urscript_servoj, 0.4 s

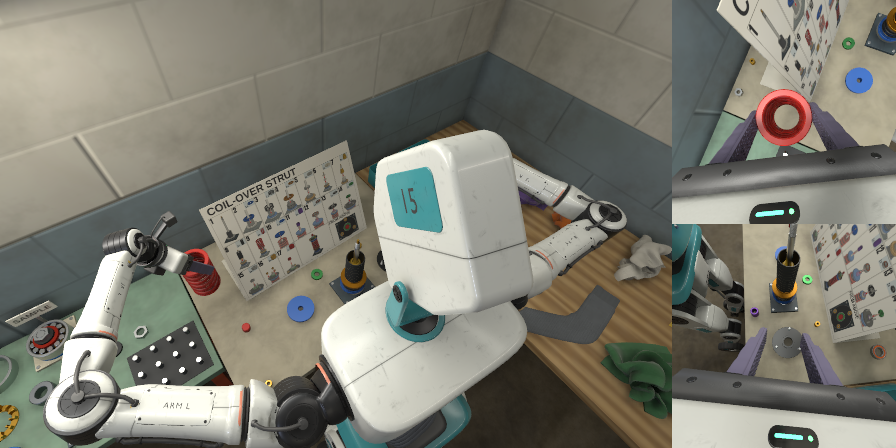R joints 61 94 -56 114 -55 78 -64, 358 -315 1032, 7 57 -82, 99 -12 0, 56. L joints 121 62 -122 88 -62 66 -36, 541 326 1035, 24 -34 -91, -81 -58 0, 83. Torso joints 387. Base. Camera -60 246 1856, 52 -31 -80, -50 -87 2
servoj([1.0638, 1.6323, -0.9760, 1.9939, -0.9672, 1.3554, -1.1178]) # right
rq_move(143) # right
servoj([2.1139, 1.0799, -2.1340, 1.5419, -1.0776, 1.1515, -0.6245]) # left
rq_move(90) # left
set_torso([0.387])
set_base([0.000, 0.000, 0.0000])

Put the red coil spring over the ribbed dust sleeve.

servoj([1.0623, 1.6379, -0.9786, 1.9954, -0.9647, 1.3516, -1.1240]) # right
servoj([2.2018, 1.1249, -2.1013, 1.6839, -1.0916, 1.2160, -0.5379]) # left
rq_move(113) # left
